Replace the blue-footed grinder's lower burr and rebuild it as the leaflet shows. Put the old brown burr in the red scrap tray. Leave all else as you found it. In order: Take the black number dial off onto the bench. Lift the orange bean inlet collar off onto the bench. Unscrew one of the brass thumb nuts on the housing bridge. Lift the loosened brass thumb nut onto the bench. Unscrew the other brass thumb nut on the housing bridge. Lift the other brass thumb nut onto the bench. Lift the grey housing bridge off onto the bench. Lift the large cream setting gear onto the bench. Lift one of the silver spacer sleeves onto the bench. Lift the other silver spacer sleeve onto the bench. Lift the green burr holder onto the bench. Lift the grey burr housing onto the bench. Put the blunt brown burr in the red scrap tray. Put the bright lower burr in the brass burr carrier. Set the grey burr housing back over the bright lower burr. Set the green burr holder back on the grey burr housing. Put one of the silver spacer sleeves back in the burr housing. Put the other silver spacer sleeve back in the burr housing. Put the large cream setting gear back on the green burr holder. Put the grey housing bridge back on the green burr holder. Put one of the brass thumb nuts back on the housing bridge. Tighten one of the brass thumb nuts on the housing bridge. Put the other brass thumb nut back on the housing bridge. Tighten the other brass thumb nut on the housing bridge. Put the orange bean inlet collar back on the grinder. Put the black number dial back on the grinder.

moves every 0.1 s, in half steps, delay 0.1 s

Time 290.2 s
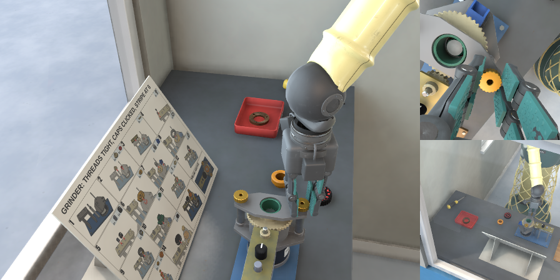C539 R531647386500600499600500502023e609503420

R500502500500498500514
hold
hold
hold
R500498500502492500500
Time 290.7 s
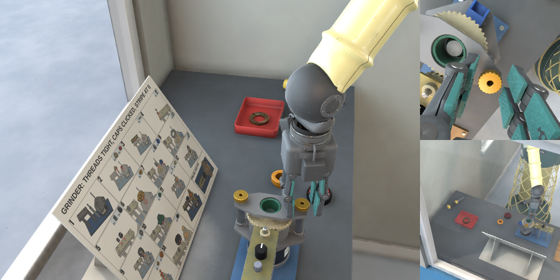C539 R531647386500600499600500503037e609503420

R500498500500454500500
R500500498500412498500
R500502502500392498500e481522576
R500502502498388500500
R500498500498388500500
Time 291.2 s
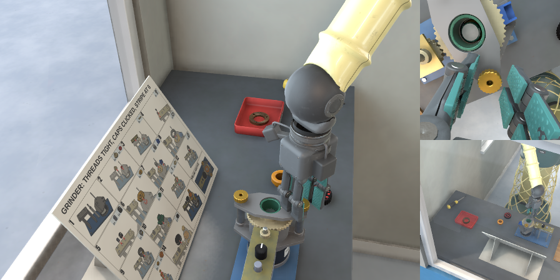C539 R531647387500600500571500571037e605507435

R502500498500388500500e482532572
R500500498500390500500
R500502500498390500500
R500500500498390500500e485540564
R502500500500388500500
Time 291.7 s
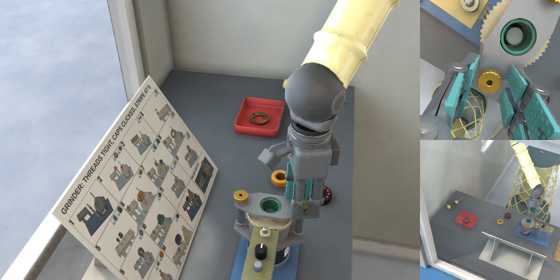C539 R531647387500600500474500597037e601517453

R500500500500388500500e485546556
R500500498500390500500
R500502500498390500500
R500500498498388500500e489544543
R500500500500388500500
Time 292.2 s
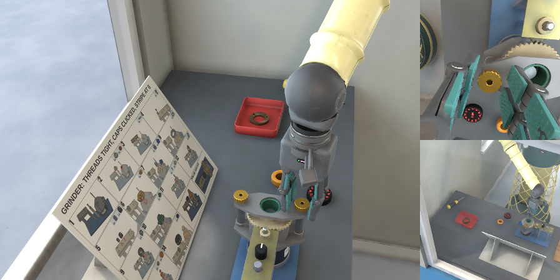C539 R531647387500600500407500536037e599525464

R500502500500390500500e492542535
R500500500500392500500
R500500500500392500500e493540529
R500500498500394500500
R500502498500394500500e494536523
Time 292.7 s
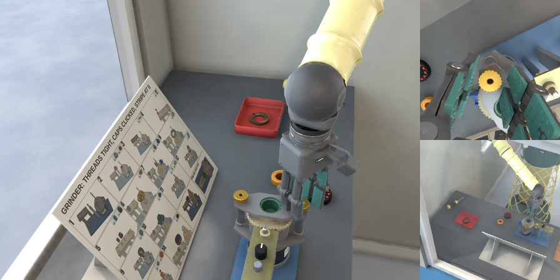C539 R531647387500600500427500431037e596538474

R500500498498394500500
R500500500498394500500e497532520
R500500500500394500500
R500500500500394500500e495532515
R500500498500394500500
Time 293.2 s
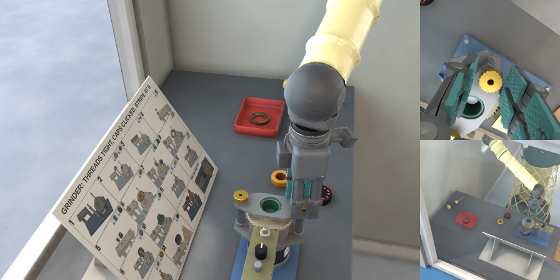C539 R531647387500600500518500402037e595547479

R502502500500394500500e498526514
R500498498500418500500
R500500500500462500500
R500498498500490500500
hold
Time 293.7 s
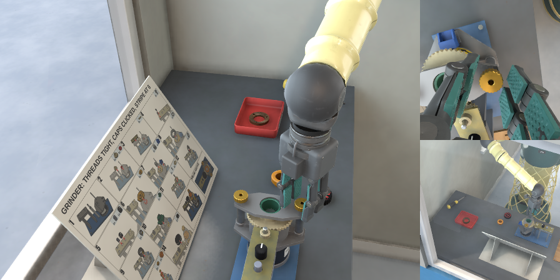C539 R531647387500600500569500428037e595550481

R500500500500500500463
R500500500
hold
hold
hold
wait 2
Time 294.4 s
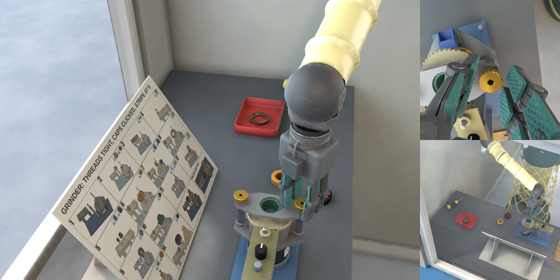C539 R531647387500600500569500428024e595550481

hold
R500500500500524500500e500500500
R500500500500568500500
R500500500500596500500e502480490
R500500500500606500500
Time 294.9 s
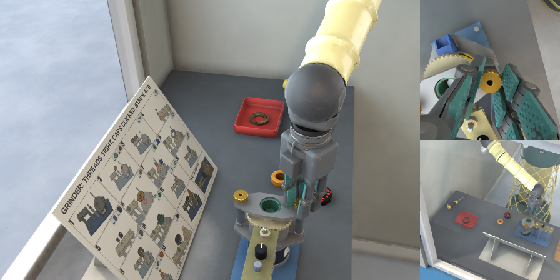C539 R531647387500600500542500409023e595548480

R500500500500606500500e502474486
R500500500502606500500
R500500500502606500500e503472482
R500500500502608500500
R500500500502606500500e504470478
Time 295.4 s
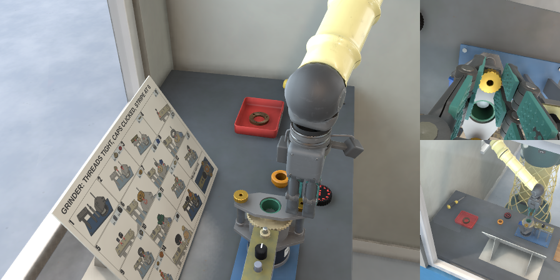C539 R531647387500600499447500415023e596540476

R500500500502606500500
R500500500502606500500e505466472
R500500500502606500500
R500500500502606498500e505464466
R500500500502608498500
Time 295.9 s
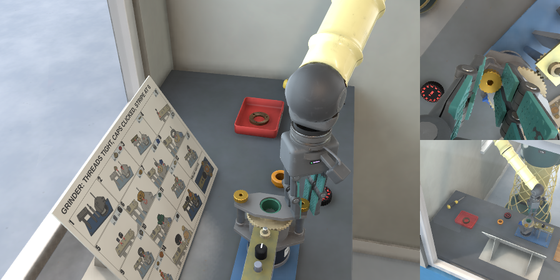C539 R531647387500600499400500499023e598531469

R500500500502610498500e508460461
R500500500502612500500
R500500500502612500500e510460453
R500498500502612498500
R500498500502610498500
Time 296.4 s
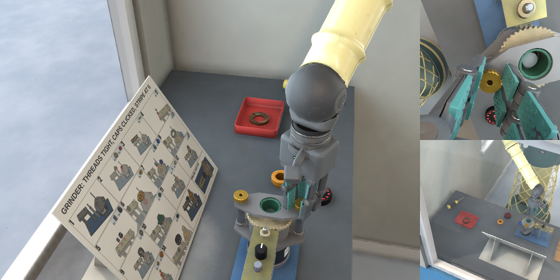C539 R531647387500600499440500580023e600522460

R500498500502610500500e512460441
R500498500502610500500
R500498500502612500500
R500498500502612500500e518464428
R500498500502612500500
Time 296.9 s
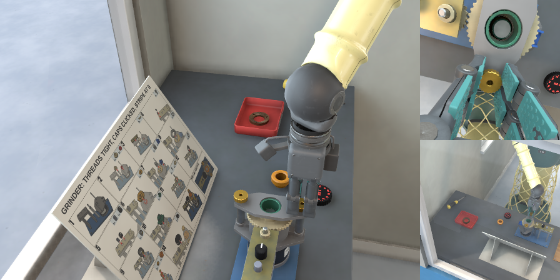C539 R531647387500600499547501588023e604509440

R500498500502612498500e519472424
R500498500502610498500
R500498500504604499500e519480424
R500498500504570501500
hold
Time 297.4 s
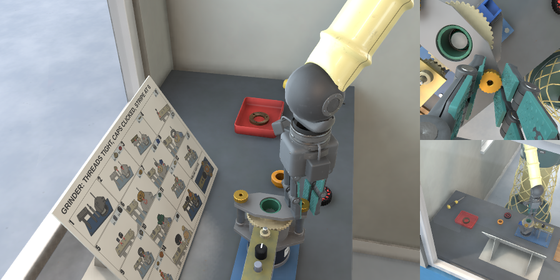C539 R531647386500600499600500508023e608504422

hold
R500498502500500500500
R500498500500500500514
hold
R500498500
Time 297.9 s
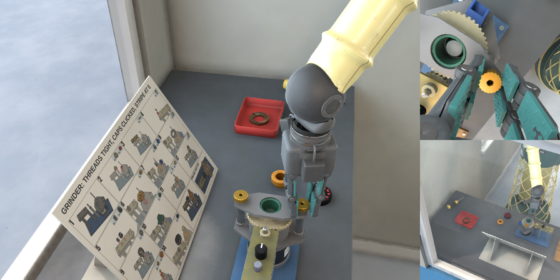C539 R531647386500600500600500503037e609504422

hold
R500500500500494500500
R500500500500458500500
R500500500500414500500e484516558
R502500502500394498500
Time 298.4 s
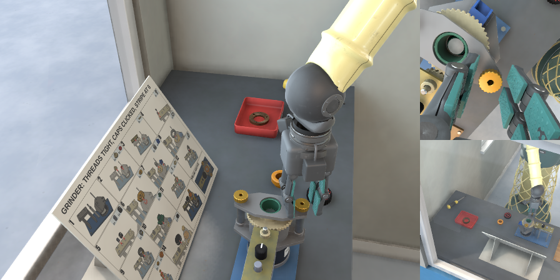C539 R531647386500600500597500524037e607505428

R500502502500390500500e479528578
R500500498500390500500
R500500498498388500500
R500500498498388500500e482538570
R500500500500390500500
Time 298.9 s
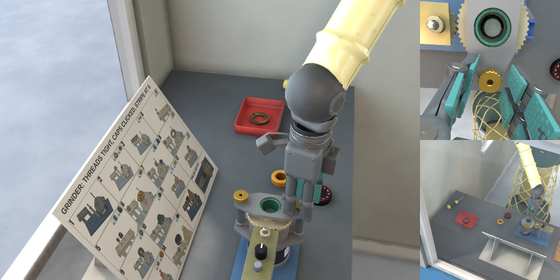C539 R531647387500600500528500596037e602513447

R500500500500388500500e484542562
R500500498500390500500
R500502500500390500500e487546555
R500500500498388498500
R500500500498388498500
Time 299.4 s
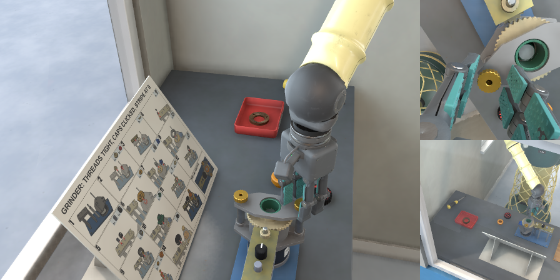C539 R531647387500600500439500579037e599522460

R500500498500390500500e492540539
R502500498500390502500
R502500498498392500500e493538533
R500500498498396500500e493538531
R498502500500394500500
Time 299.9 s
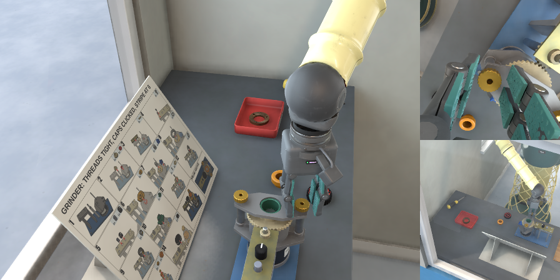C539 R531647387500600500402500478037e597535472

R500502500500394500500e494536523
R502498498500394500500
R502500500500394500500e496534524
R500500500500394500500
R500502498498394500500e495532517
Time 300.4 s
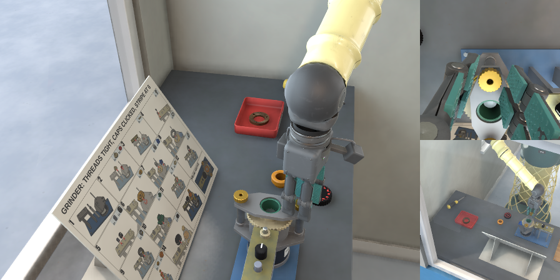C539 R531647387500600500456500410037e596542477

R500498498498394500500
R500500500500394500500e497530516
R500500500500394500500
R500500498500412500500e498522510
R500500498500450500500
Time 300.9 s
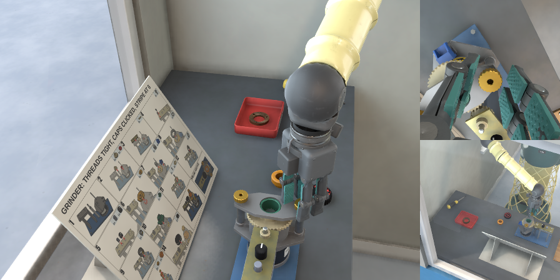C539 R531647387500600500559500419037e595551481

hold
hold
R500500500500502500463
hold
R500500500500500500500
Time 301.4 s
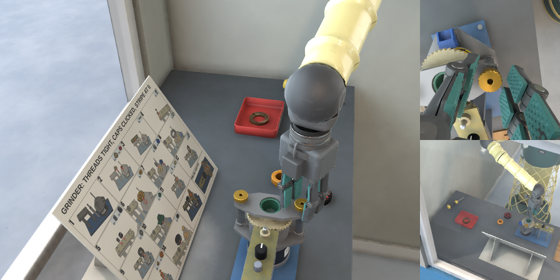C539 R531647387500600500569500427027e595551481

hold
R500500500500516500500
R500500500500558500500e501488494
R500500500500592500500
R500500500500604500500e502476488
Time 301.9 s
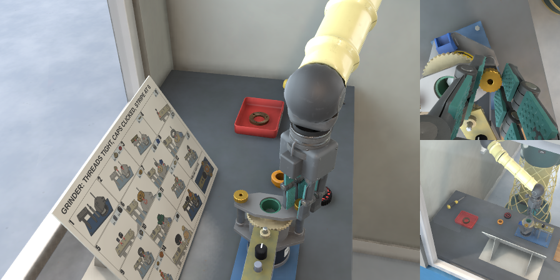C539 R531647387500600500545500411023e595548480

R500500500502606500500
R500500500502606500500e503474484
R500500498502604500500
R500500498502606500500e503470480
R500500498502606500500
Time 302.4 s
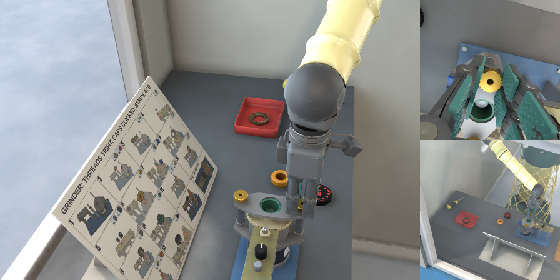C539 R531647387500600499450499413023e596541476

R500500498502606500500e504468476
R500500498502606500500
R500500498500606498500e505466472
R500500498500606498500e505466470
R498498498502608500500e505464468
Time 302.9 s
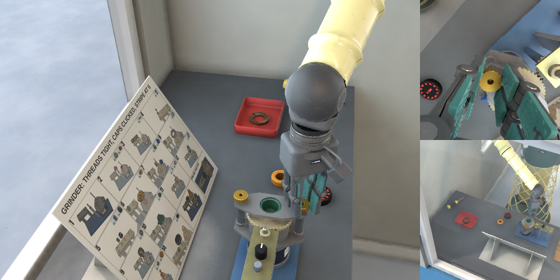C539 R531647387500600499401500484023e597534471

R498498498502610500500
R498498498502612500500e509460459
R498498498502612500500
R498498498502612500500
R498498498502612500500e511456447
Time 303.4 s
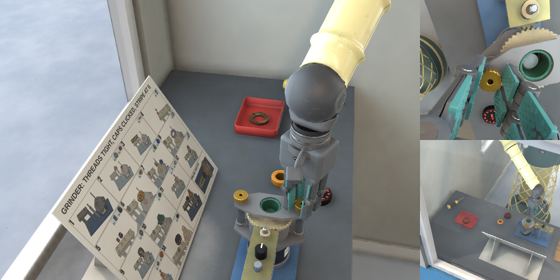C539 R531647387500600500436501577023e599524461

R498498500502610500500
R498498500502612500500
R498498500502612500500e517460434
R498498500504612501500
R498498500504610501500e518466426
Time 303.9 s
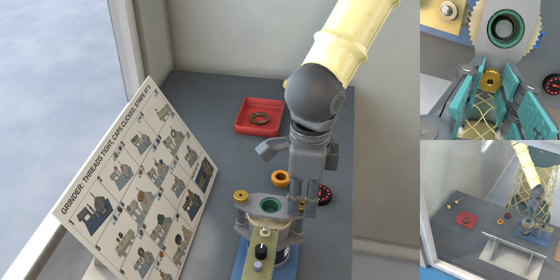C539 R531647387500600499544501590023e603511442

R498498500504610501500
R498498500502612500500
R500498500502610498500e519476422
R500498502502578498500
R500498502502534498500
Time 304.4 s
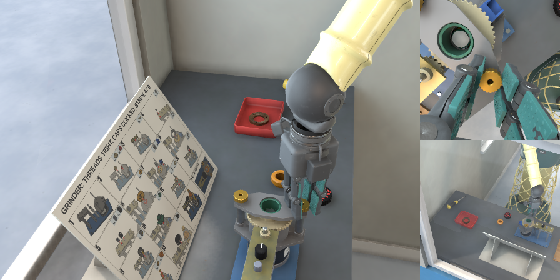C539 R531647386500600499599500510023e608504425

hold
R500498502502500500500
hold
R500498502502498500513
hold
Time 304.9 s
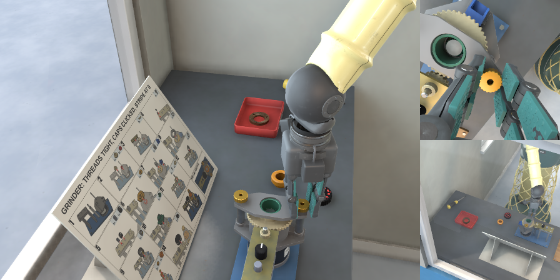C539 R531647386500600499600500502023e608504423

hold
hold
R500500498
R500500498500466500500e491508529
R502500498500422500500
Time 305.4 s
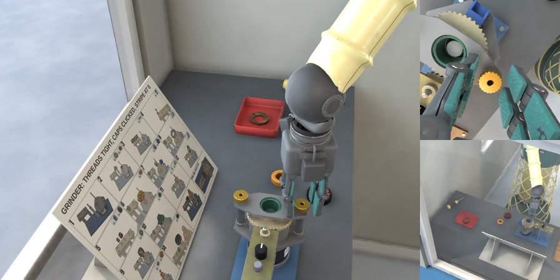C539 R531647386500600500600500506037e608504425

R502500502498396498500
R500500502498390498500e479530578
R498500498500388500500
R500500498500388500500e482534572
R500500498498390500500
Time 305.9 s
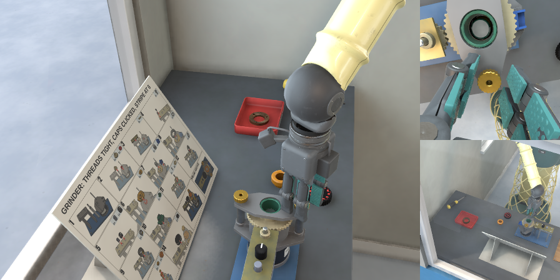C539 R531647386500600500550500587037e603512444

R500500502498390500500
R500500500500388500500e486542563
R500500498500390500500
R500500498498390500500
R500500498498388500500e488546549
